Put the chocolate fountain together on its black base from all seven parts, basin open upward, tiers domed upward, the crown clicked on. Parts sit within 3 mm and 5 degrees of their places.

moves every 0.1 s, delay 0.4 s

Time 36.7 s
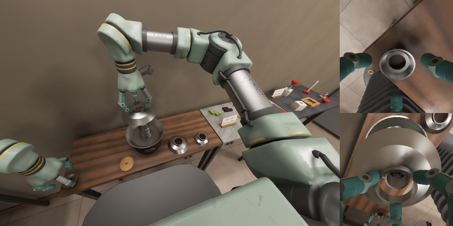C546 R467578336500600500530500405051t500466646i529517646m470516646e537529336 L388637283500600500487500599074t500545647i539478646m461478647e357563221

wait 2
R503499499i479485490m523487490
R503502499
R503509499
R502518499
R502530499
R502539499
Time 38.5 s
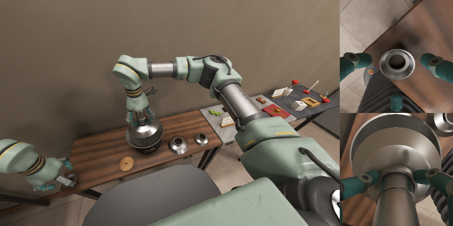C546 R468602336500600500530500404051t500466646i529516646m471516646e539545339 L388637283500600500487500599074t500545647i539478646m461478647e357563221

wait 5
R501498499t500510497i489492496m512493496
R501496499t500501500i499500500m501500500
R501487499t500498500i501501500m499501500
R501475499t500497500i502501500m498501500e498489499
R501457499t500497500i503501500m497501500
R502443499t500494500i505503500m494503500
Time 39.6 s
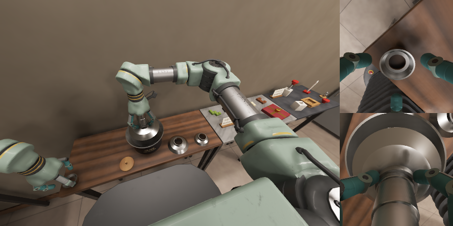C546 R468606336499600500530500404051t500466646i530516646m471517646e539548339 L388637283500600500487500599074t500545647i539478646m461478647e357563221

R504433499
R508433498
R517445497
R528463496i501501500m499501500
R540491495
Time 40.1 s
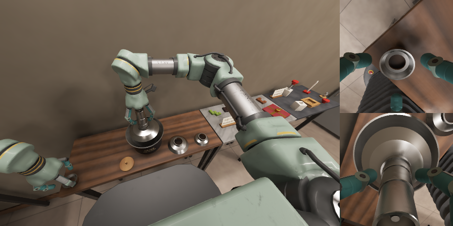C546 R468595336499600500530500404060t500461647i533518646m467519647e539541339 L388637283500600500487500599074t500545647i539478646m461478647e357563221

R549516494
R554534494
R555542493
R555545493
R553547492
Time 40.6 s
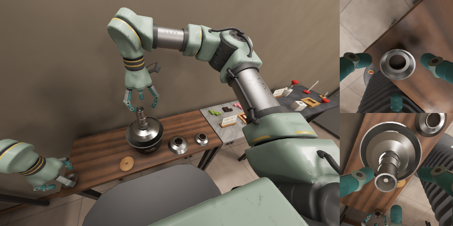C546 R476575335499600500530500405068t500458647i536521646m463521647e546528337 L388637283500600500487500599074t500545647i539478646m461478647e358563221

R549551493500500499500
R544556494
R536561495
R528565496
R520567497
